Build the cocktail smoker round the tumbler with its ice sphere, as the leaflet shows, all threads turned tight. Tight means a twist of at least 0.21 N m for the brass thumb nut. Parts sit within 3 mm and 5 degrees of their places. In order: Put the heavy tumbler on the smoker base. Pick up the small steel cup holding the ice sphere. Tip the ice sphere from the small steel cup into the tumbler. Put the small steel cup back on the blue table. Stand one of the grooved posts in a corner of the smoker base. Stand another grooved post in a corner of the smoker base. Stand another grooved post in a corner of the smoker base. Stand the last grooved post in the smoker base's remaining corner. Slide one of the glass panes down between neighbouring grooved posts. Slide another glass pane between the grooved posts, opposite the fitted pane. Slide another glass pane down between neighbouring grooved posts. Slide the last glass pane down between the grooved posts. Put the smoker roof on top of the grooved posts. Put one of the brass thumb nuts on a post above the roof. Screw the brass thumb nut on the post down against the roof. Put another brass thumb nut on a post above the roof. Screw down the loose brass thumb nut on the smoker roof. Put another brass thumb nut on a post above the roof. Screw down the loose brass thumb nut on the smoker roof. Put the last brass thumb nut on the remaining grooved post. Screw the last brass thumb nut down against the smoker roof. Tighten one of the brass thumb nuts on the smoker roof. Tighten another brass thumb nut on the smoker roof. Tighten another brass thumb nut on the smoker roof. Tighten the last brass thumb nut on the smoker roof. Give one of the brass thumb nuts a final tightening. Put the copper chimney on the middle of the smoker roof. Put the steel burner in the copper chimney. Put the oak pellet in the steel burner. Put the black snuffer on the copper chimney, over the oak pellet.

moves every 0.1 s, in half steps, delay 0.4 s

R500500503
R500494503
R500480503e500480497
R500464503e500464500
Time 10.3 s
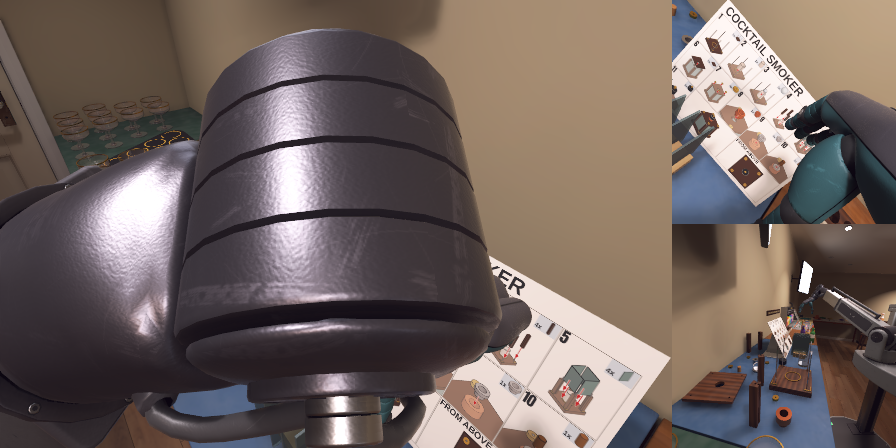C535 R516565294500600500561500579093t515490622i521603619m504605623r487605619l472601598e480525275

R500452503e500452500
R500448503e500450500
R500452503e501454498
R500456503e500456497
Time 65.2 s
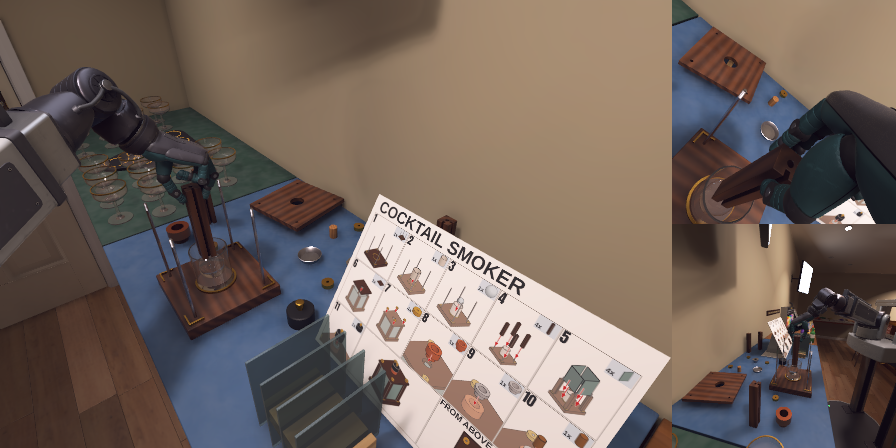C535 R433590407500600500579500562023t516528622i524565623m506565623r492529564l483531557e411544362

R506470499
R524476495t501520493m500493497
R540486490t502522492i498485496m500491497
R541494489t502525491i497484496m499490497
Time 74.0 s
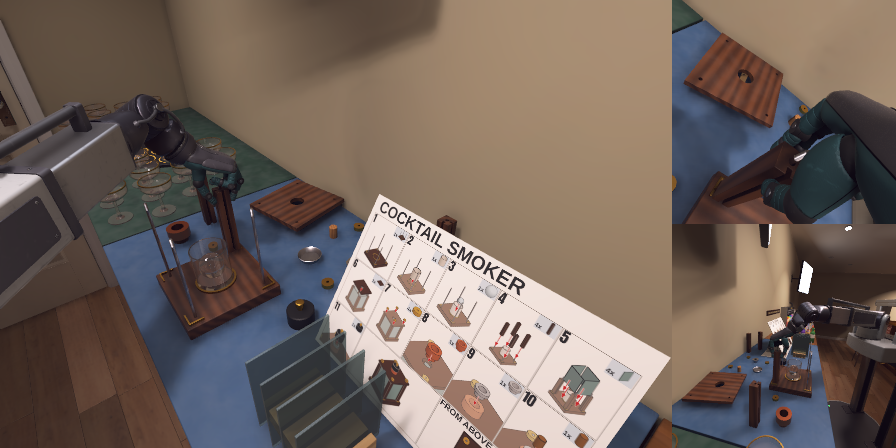C535 R437607432501600500580499559024t516527621i523566623m507567623r492529564l483531556e414557388

Rt500493500i501512499m500508499r500500504l500500502
Rt500491500i501511498m500511499r499501507l500500509
Ri501509499m500508500l500500507
Ri500502499r499501505l500501508
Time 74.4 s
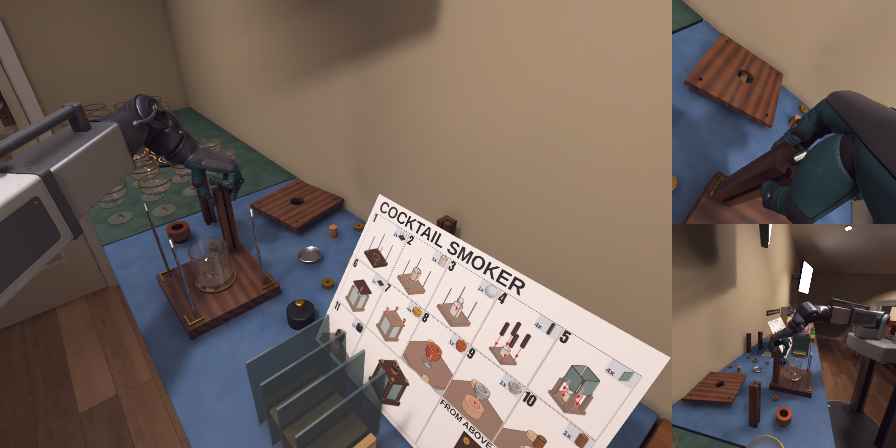C535 R437607432501600500580499559028t515525622i523568624m507568623r493529565l483531556e414557388

Rr499501503l500501504
Rr499501503
Rr500501503l500501502
Rl500501502
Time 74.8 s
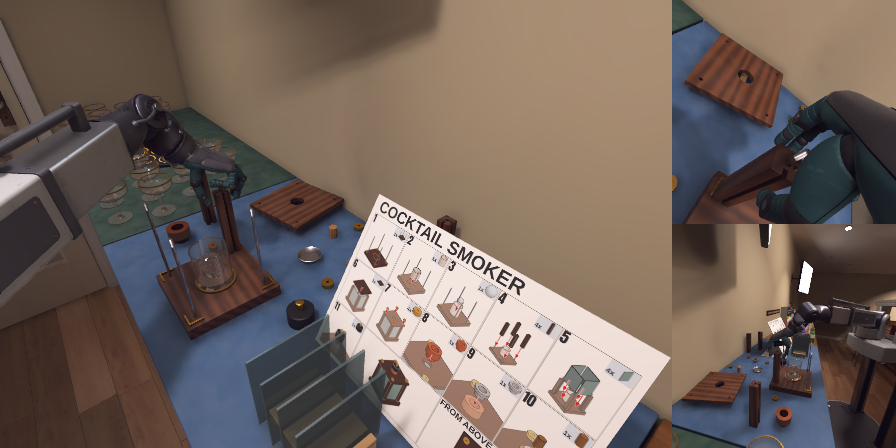C535 R437607432501600500580499559046t515517622i524579623m507578623r492530572l483531563e414557388

Rr500500502l500501502
Rr500500502l500501504
R503494500i500501500
R503474500l500500502
R503452500l500500501
R503432500l500500501
R500424503500496500500
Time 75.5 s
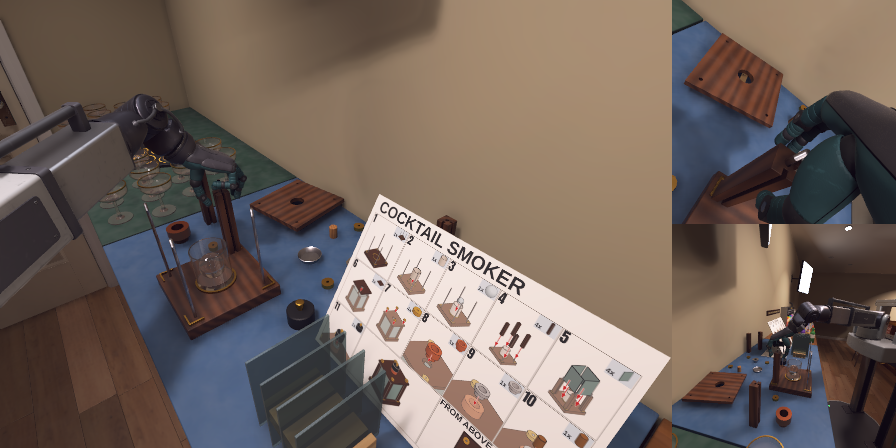C535 R437607432501600500580499559047t515517622i523578623m507579623r491531578l482532569e414557388

R492442514500484500500
R485468526500472500500
R483492532500466500500
R482504534499464502500
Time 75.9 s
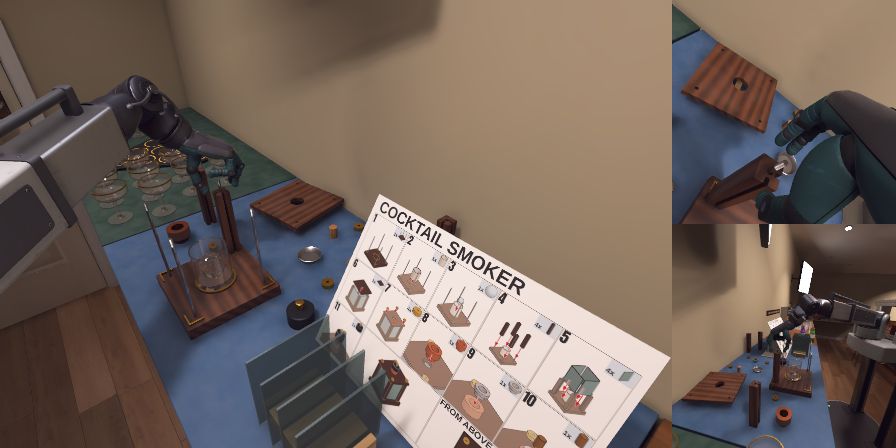C535 R437595432501600500580499560047t515517622i523579623m507579623r492531578l482532570e414545388

R480510533499464502500
R480510533502464501500
R480510533502464501500
R482510534502464501500
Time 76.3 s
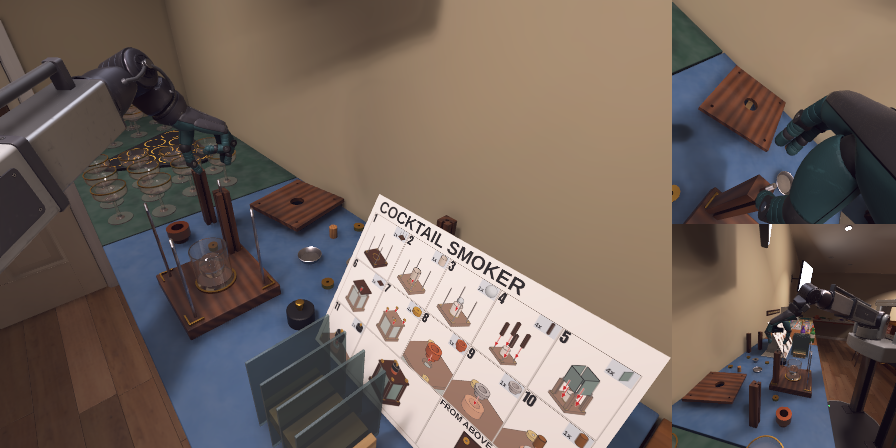C535 R433589438501600499566499575047t515517622i523579623m507579623r492531578l482532570e415542390

R482510534502464501500
R480508533500464500500
R480508533500464500500
R480508533500464503500
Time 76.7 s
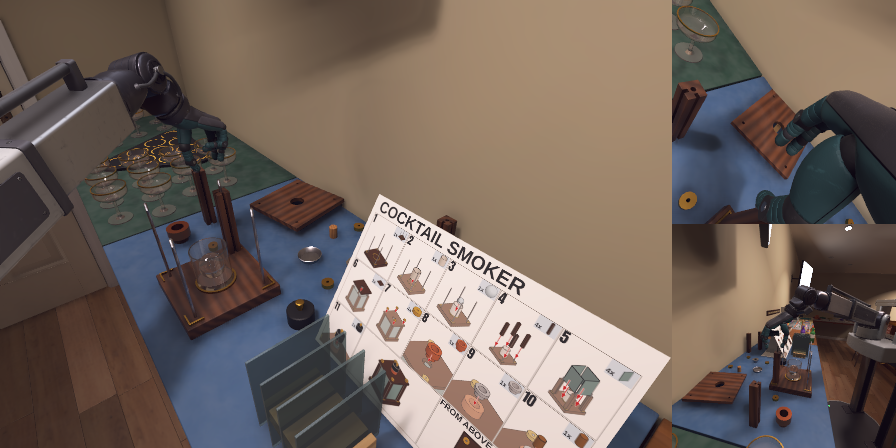C535 R428591445501600500543500590047t515517622i523579623m507579623r492531578l482532570e416544394

R480508533500464503500
R480508533500464500500
R482510534500464500500
R480510533500464503500
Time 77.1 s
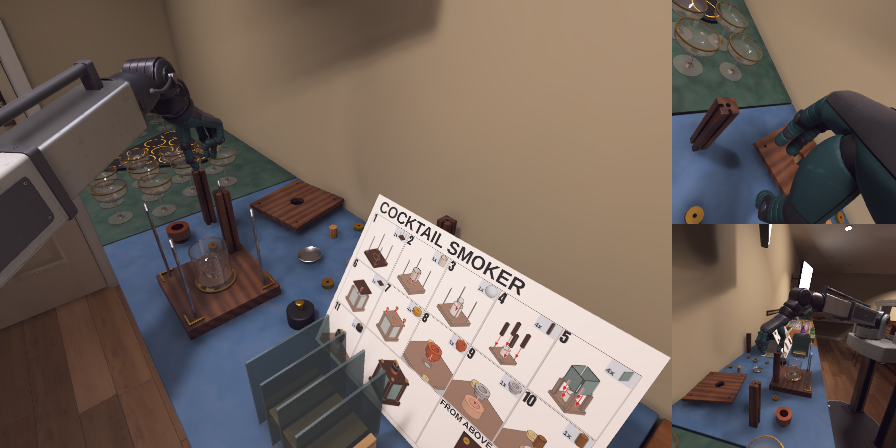C535 R424593453501600500517500599047t515517622i523579623m507579623r492531578l482532570e419546401

R480508533500466503500
R480508533500464500500
R482508534500464500500
R480508533500466503500
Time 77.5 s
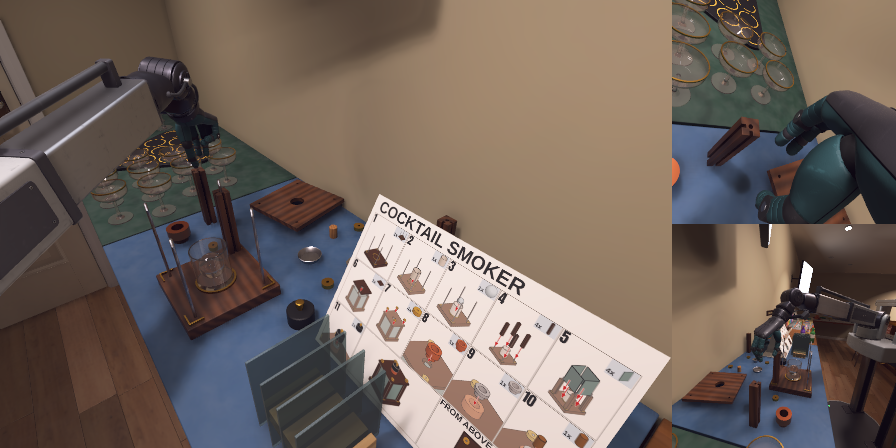C535 R419596460501600500490500599047t515517622i523579623m507579623r492531578l482532570e422547409

R481508531500466503500
R485510526500470500500
R489516522500478500500
R492520514499486502500
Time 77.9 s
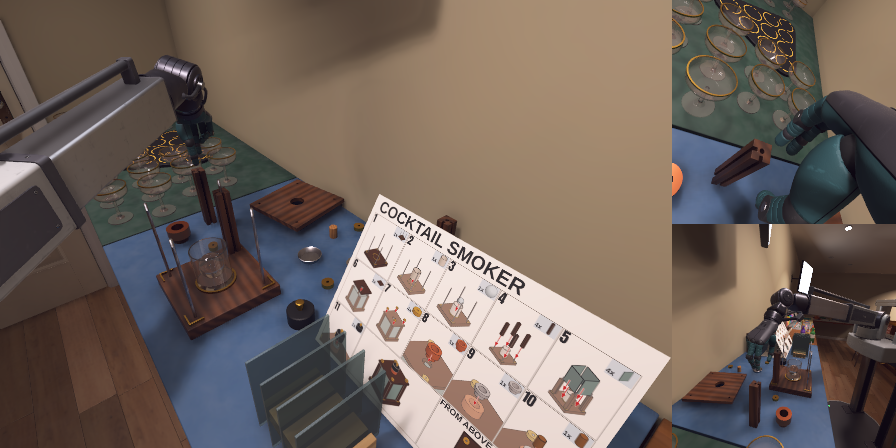C535 R414597467501600500463500593047t515517622i523579623m507579623r492531578l482532570e424549419

R498512506499492502500
hold
hold
hold
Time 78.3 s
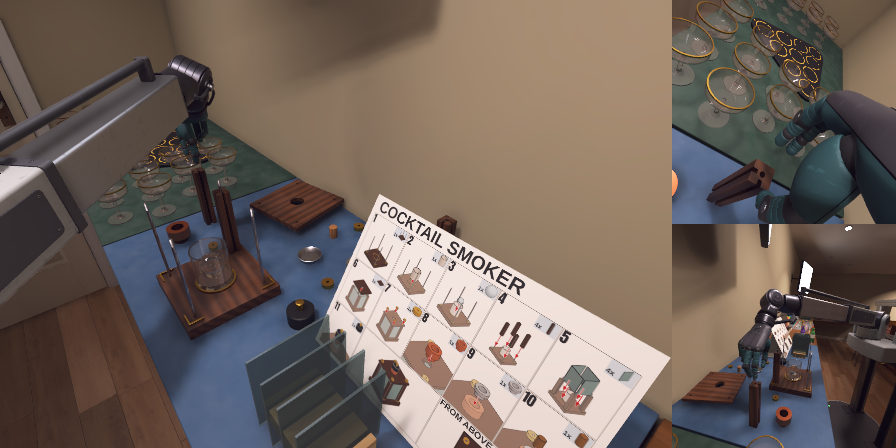C535 R410601473501600500446500584047t515517622i523579623m507579623r492531578l482532570e425551427

hold
hold
R501498498
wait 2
R503518502
R506536505500498500500
R508548503
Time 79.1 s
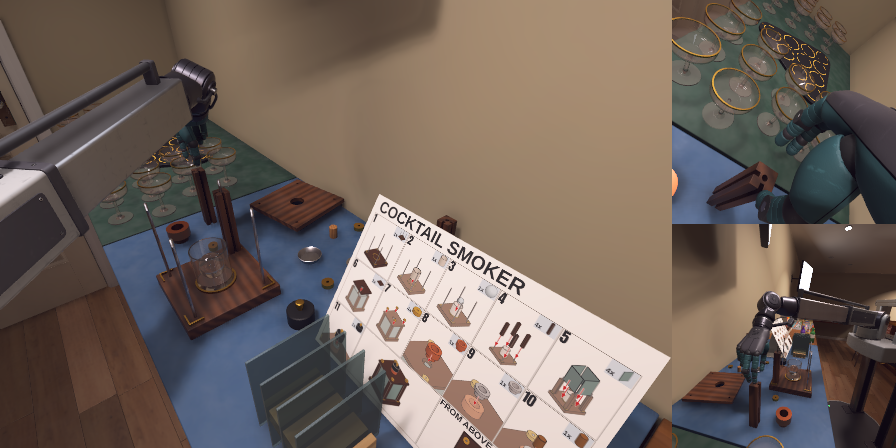C535 R410602473500600500444501583047t515517622i523579623m507579623r492531578l482532570e425552428

R504548501
R503540500
R501530498
R501516498
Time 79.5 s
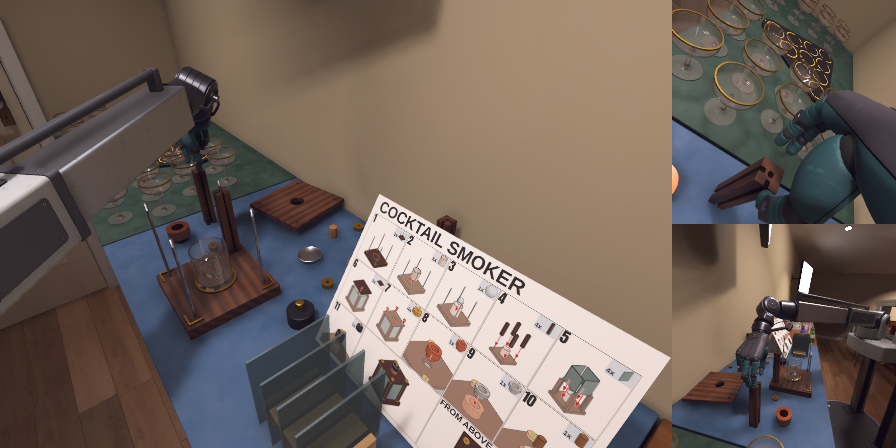C535 R410608474500600499443501582047t515517622i523579623m507579623r492531578l482532570e426558429

hold
hold
R503498500
Rt500501500i500498500m500498499
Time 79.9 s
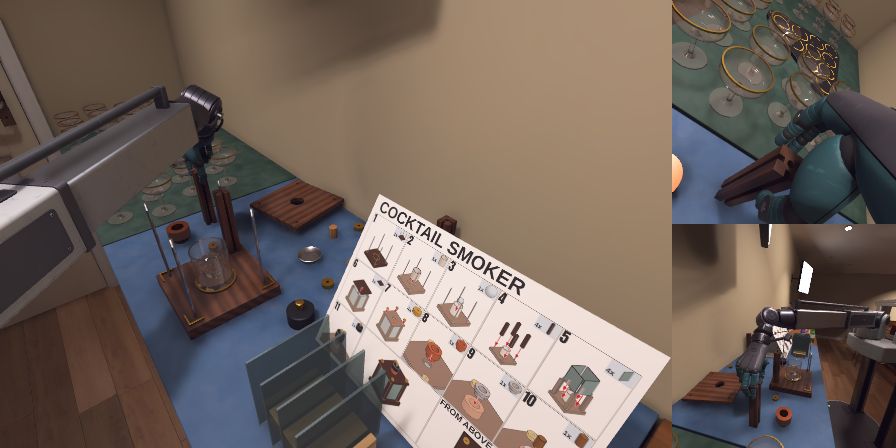C535 R410615474500600499443501582047t515517622i523579623m507579623r492531578l482532570e426564428

Rt500504500i500495500m500494499
Rm500495500
Ri500495500m500496500
Rt499503500i500496500m500496500
Ri500496500m500495500
Rt500503500i500496500
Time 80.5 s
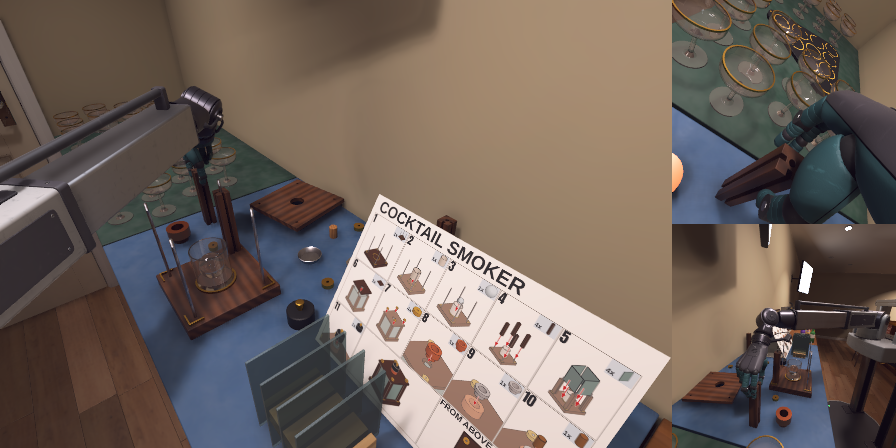C535 R410615474500600499443501582041t516519622i523575623m507574622r492531578l482532570e426564428

Rt500504500i500496500m500496500
Ri500496500m500496500
Rt500504500i500496500m500495500
Rt500504500i500496500m500496500
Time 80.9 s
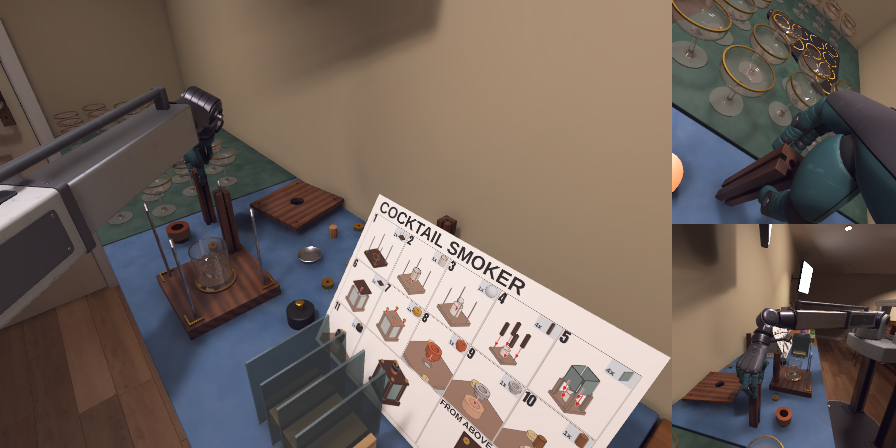C535 R410615474500600499443501582033t515522622i523570623m507569623r492531578l482532570e426564428

Rt500499500i500495500m500501500
Rt500501500i500499500m500499500
Rt501511497i500496499m499494498r500499498l500500499
Rt502523493i499491498m499489496r500499496l501499497
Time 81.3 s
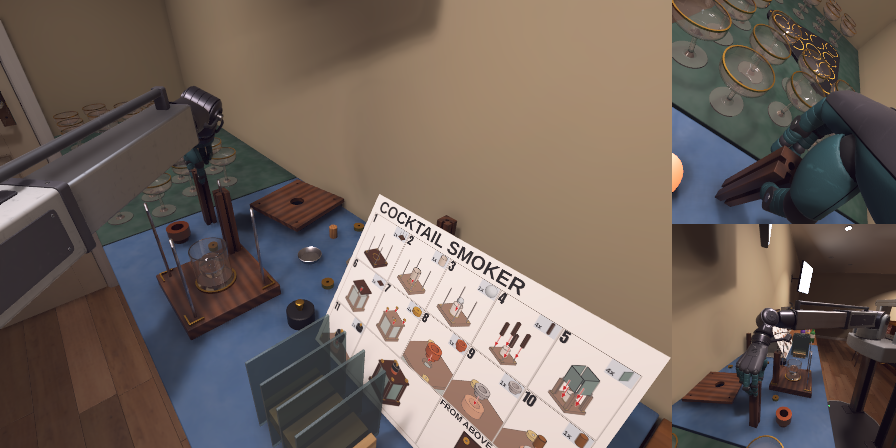C535 R410615474500600499443501582026t515525622i523566623m507565623r492531578l482532570e426564428

Rt503528489i498487496m499486494l502499496
R503496500t503526490r500499496l502499496
R503476500t503526490i498485496m499485494r500499496l502499496
R501452498r500499496l501499496
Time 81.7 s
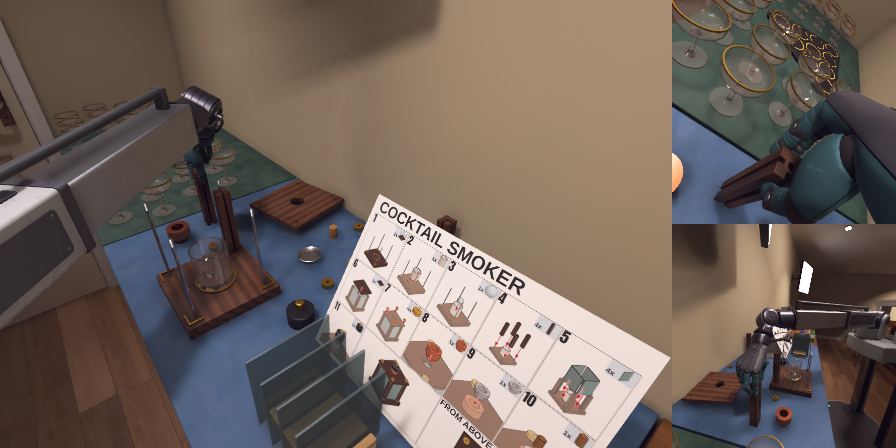C535 R410615474500600499443501582024t515526622i524565623m506565623r492531577l482532569e426564428

R501428498t501518494i499489497m500490496r500499496l501499496
R501410498t501520493i499489497m500490496r500499496l501500496
R503398500t502523492i499487497m500489496r500499496
R503396500t502525491i498486497m500487495r500499496l500500498
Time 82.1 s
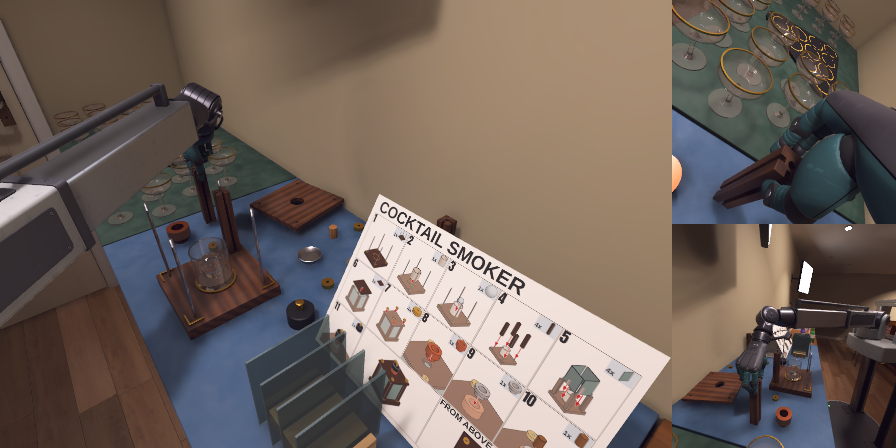C535 R411610474500600500443501582022t516527622i523565623m505564623r492530573l484530564e426559428

R504392495500502500500t502527490i498485496m500486494r500499496l500500498
R507392490500504500500r500499496
R516398479500512500500r500500496l500501499
R527406465502522501500
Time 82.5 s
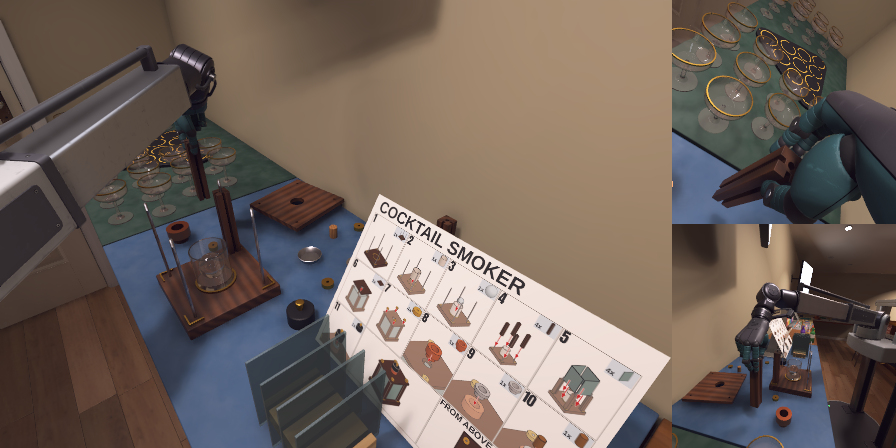C535 R410589474500600500443500582022t515527622i524565623m506564623r492529569l484530559e426541428

R536426449502530501500
R540448440500534500500
R542464439500538500500
R543478440499538502500r500501497
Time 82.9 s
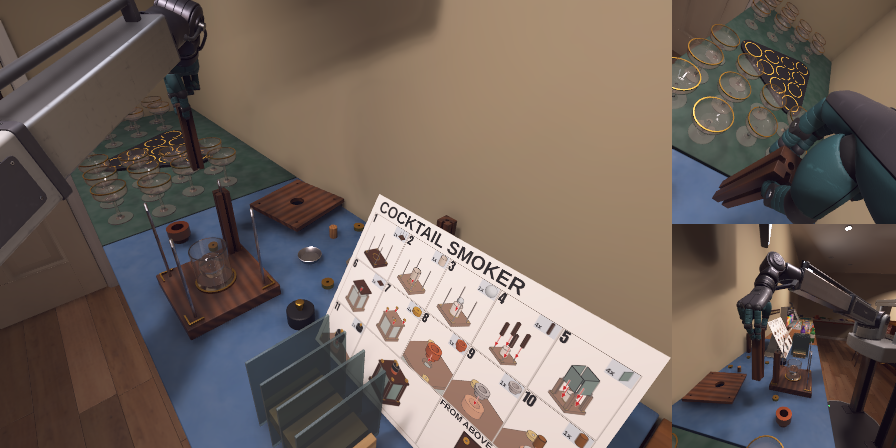C535 R413567470500600500451500587022t515527622i524564623m507564623r492528566l483531557e426522423

R543486440499536502500
R546490439498536499500
R544488438498538499500
R543488440500538500500
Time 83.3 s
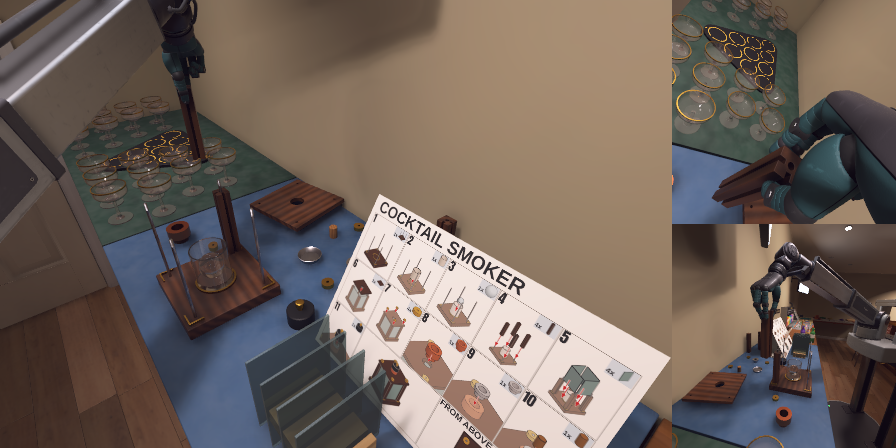C535 R422559457500600500476500597022t515527622i524564623m507564623r492528565l483531557e428515406

R543490440500538500500
R544490438498536499500
R544488438498536499500
R543490440498536499500
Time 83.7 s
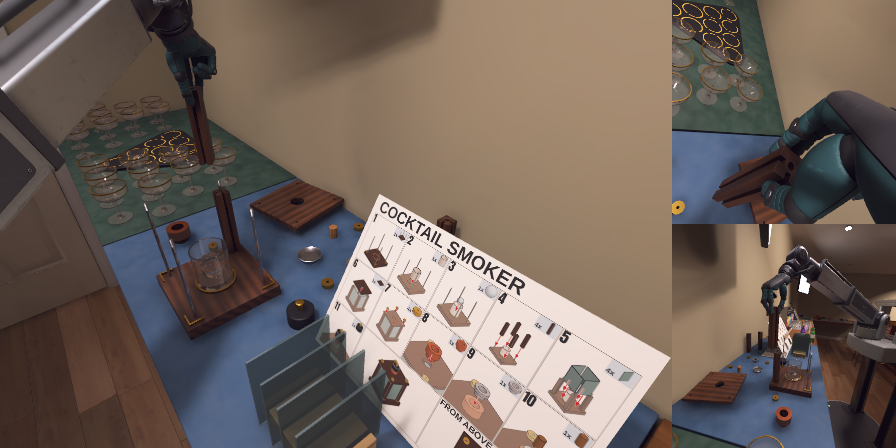C535 R431556443500600500504500600022t515527622i524564623m507564623r492529564l483531557e429514392

R543490440498538499500
R543490440500538500500t504527489
R544490438500538500500
R544490438498538499500
